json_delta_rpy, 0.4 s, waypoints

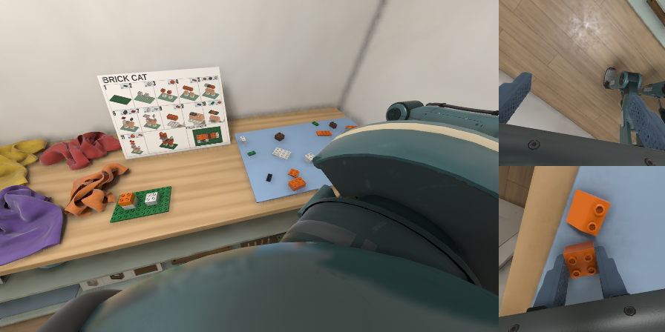R 94 -651 27, 0 -1 -100, 99 10 0, 31. L 336 469 225, 0 0 -100, 0 -100 0, 110. Base. Head -44 46. Camera 87 -56 463, 50 -48 -72, -69 -72 0

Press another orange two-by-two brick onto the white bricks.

{"right": {"position": {"x": 0.0, "y": 0.0, "z": 19.0}, "grip": 0.01}, "base": {"forward": -0.2, "left": -0.2, "turn_left": 0.0}, "head": {"pan": 0.1, "tilt": 0.0}}
